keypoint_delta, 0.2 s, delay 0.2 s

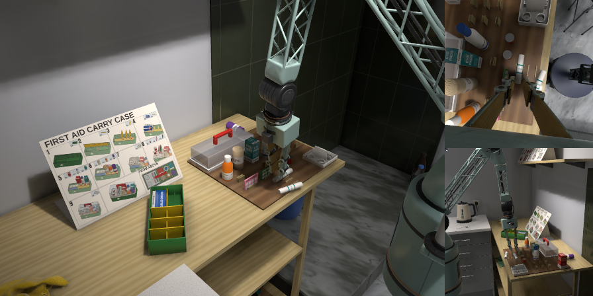R 195 774 1118, 9 97 20, 68 9 -72, 25. Camera 847, 0 52 85, 100 0 0

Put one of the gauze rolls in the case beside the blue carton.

R500508502
